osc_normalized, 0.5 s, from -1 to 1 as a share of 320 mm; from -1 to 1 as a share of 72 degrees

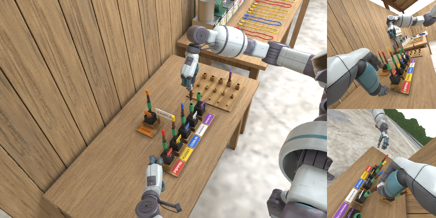R 656 -113 310, -1 0 -100, -6 100 0, 1, tips 21 41 153, 25 70 155, 9 56 79. L 540 319 215, 22 -52 -83, -59 60 -54, 68, tips 21 -14 153, 30 -102 155, 6 -102 155. Base. Camera 150 735 1242, 42 -52 -74, -82 -57 -7

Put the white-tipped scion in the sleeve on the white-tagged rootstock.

[0.001, 0.000, -0.008, 0.000, 0.000, 0.000, 1.00, 0.006, 0.001, 0.000, 0.000, 0.000, 0.000, 0.000, 0.000, -0.003, 0.000, 0.000, 0.000, 0.000, 0.000, 0.000, -0.15, 0.000, 0.000, 0.000, 0.000, 0.000, 0.000, 0.000, 0.000, 0.000, 0.000, 0.000, 0.000]
